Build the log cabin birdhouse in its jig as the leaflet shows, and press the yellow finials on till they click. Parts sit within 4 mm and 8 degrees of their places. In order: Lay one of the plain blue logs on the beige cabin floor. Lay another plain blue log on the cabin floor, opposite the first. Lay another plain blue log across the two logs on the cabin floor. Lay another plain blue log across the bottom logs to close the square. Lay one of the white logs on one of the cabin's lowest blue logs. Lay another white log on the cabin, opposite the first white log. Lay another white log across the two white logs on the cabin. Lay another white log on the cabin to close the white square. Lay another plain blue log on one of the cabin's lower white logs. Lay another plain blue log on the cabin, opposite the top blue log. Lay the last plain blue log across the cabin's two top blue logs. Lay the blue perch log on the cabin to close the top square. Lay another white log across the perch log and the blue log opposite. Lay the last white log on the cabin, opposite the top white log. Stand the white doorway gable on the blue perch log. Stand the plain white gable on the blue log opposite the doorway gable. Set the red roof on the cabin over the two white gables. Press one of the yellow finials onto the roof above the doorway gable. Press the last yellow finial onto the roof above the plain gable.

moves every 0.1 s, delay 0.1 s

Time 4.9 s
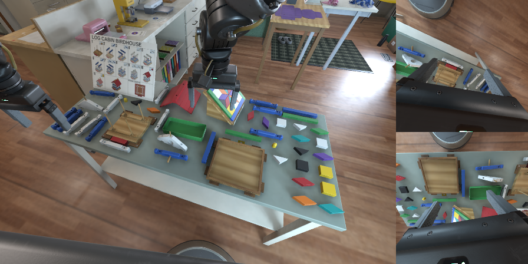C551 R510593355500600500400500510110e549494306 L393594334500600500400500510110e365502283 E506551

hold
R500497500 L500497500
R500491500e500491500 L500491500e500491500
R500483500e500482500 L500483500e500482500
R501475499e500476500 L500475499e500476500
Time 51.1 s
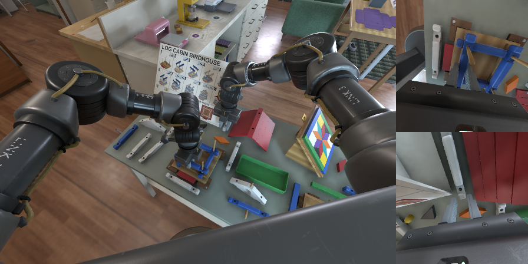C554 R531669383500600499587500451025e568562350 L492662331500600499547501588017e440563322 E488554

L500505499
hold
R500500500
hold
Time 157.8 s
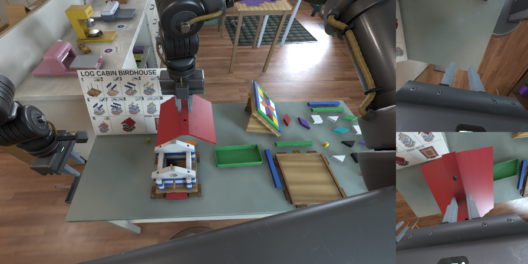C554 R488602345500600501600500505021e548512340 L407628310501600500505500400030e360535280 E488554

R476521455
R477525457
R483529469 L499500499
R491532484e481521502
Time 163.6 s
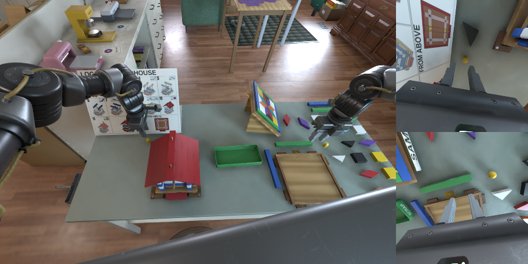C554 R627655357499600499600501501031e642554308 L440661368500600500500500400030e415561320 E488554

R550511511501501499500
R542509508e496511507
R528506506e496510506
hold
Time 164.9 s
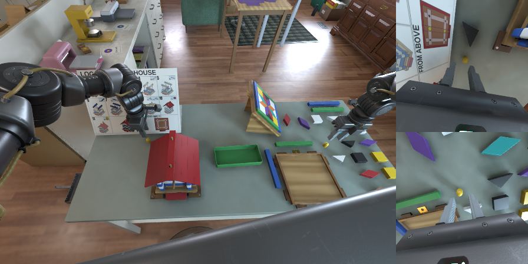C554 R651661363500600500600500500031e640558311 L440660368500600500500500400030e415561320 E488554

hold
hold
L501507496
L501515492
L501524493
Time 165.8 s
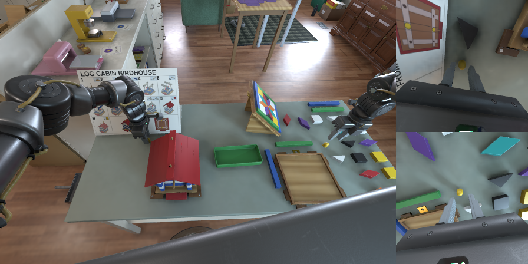C554 R651661363500600500600500500031e640558311 L440671366500600500500500400030e417569319 E488554

L500504500
hold
hold
hold
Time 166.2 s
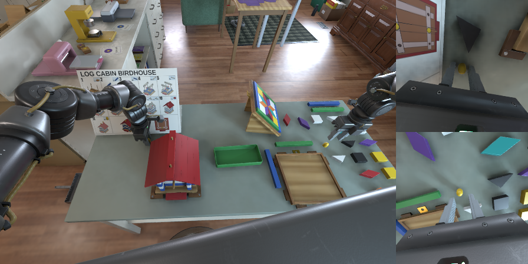C554 R651661363500600500600500500031e640558311 L440674366500600500500500400030e418571319 E488554

L500500500500500500479
hold
hold
hold
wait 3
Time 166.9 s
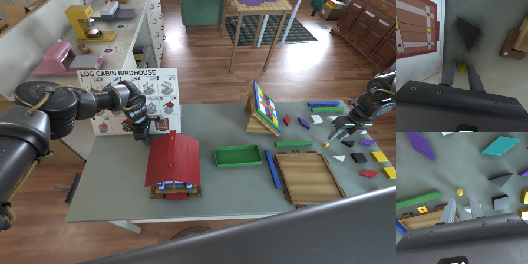C554 R651661363500600500600500500031e640558311 L440674366500600500500500400027e418571319 E488554

hold
L500491500
L500476500
L501459497
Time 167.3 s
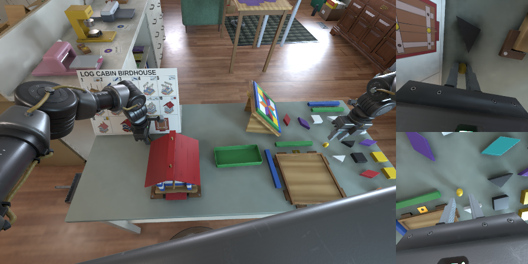C554 R651661363500600500600500500031e640558311 L440674366500600500500500400018e418571319 E488554

L504448492
L508445486
L512445482
L515446478
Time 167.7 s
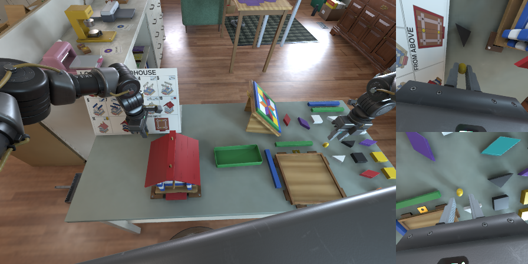C554 R651661363500600500600500500031e640558311 L442655363500600501500501400018e410557319 E488554

L515448476
L519454470e494465495
L524463462e500462495
L528471455e504468496
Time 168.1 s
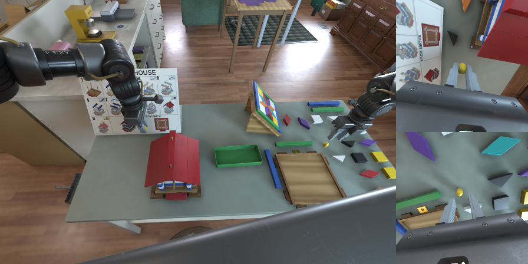C554 R651661363500600500600500500031e640558311 L448634354500600501500501400018e405542316 E488554

L530474453e506476497
L530475454e509479498
L529476454e518472498
L530479452e521472498
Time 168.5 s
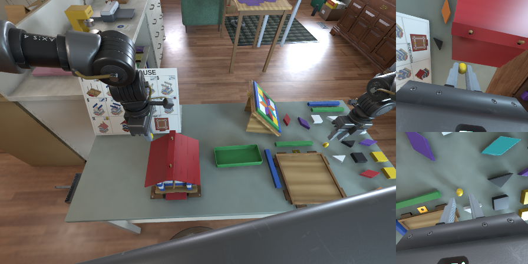C554 R651661363500600500600500500031e640558311 L460623336500600501500501400018e407531315 E488554

L531485451e524480500
L529495455
L523507463
L515512475
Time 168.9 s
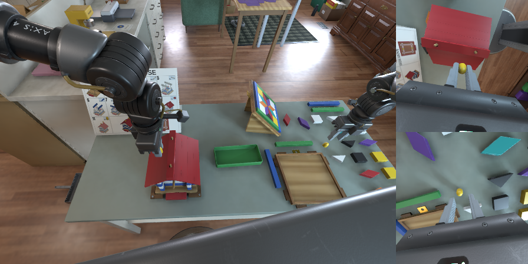C554 R651661363500600500600500500031e640558311 L471617318500600501500501400018e416522315 E488554

L507508489
L502502497
hold
hold
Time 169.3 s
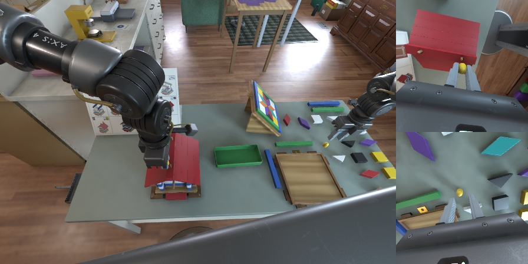C554 R651661363500600500600500500031e640558311 L476620312500600500500500400018e421525317 E488554

L505504501
R499501500 L509508503
R496508499 L508511503
R493516498 L503511502
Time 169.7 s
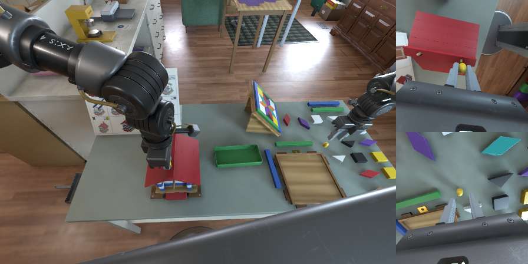C554 R651661363500600500600500500031e641558311 L477622312500600500500500400018e423526318 E488554

R494523498 L500511500
R496525499 L499512499
R499524500 L500512500
R500520500 L500511500
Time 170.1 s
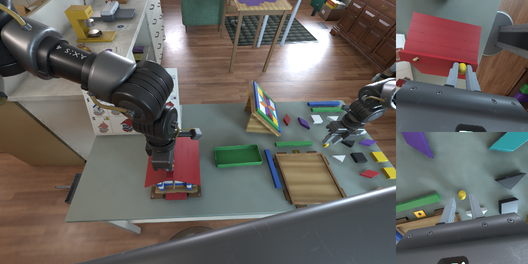C554 R649669362500600500600500500031e639562313 L478626312500600500500500400018e424530319 E488554

R500512500 L500510499
hold
hold
hold
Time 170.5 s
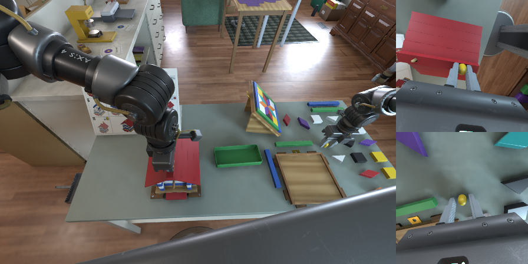C554 R649674362500600500600500500031e637566315 L478627313500600501500501400018e424531320 E488554

R500500501
hold
L500506500
L500504500
L500501499
L500498499
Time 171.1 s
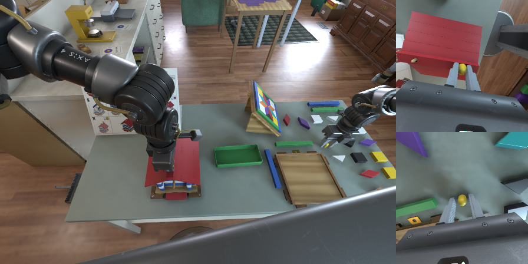C554 R649674362500600500600500500031e637566314 L478627313500600500500500400018e424531319 E488554

hold
hold
hold
L500497500
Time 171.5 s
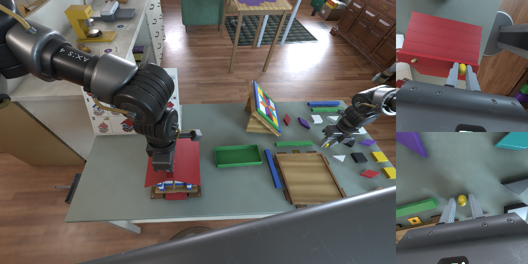C554 R649674362500600500600500500031e637566314 L478627312500600500500500400018e424531319 E488554

L500496500
hold
hold
hold
L500502500
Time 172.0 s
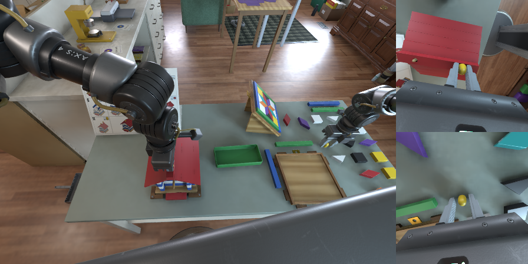C554 R649674362500600500600500500031e637566314 L478626312500600500500500400018e424530319 E488554

R500500500500500500478 L500504500500500500514
L500504500
hold
L499500499
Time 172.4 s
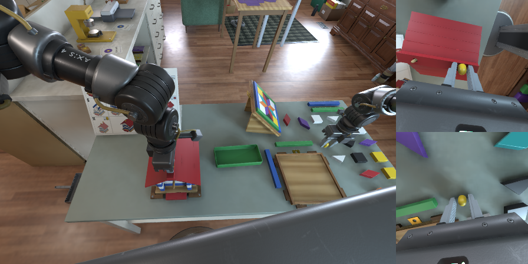C554 R649674362500600500600500500022e637566314 L478627312500600500500500400031e424531319 E488554

hold
hold
R499497500 L499498500
R500484500 L498487500
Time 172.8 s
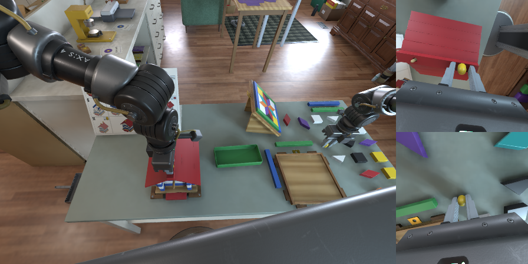C554 R649674362500600500600500500018e637566314 L478627312500600500500500400032e424531319 E488554

R498469499 L493475500
R486459497 L477476499
R471459495 L460485497e461484487
R456467494 L448497498
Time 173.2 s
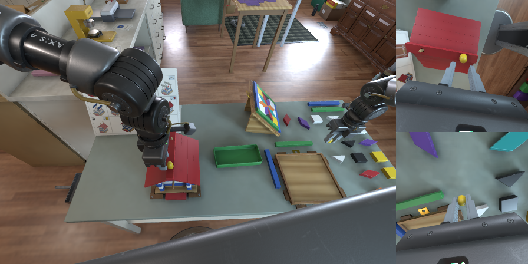C554 R647665362500600501600500500018e640560310 L474620312500600500500500400032e419525317 E488554

R446477493 L444503499
R443485492 L444507499
R444487492 L447507499
R443486493e493493512 L447507498
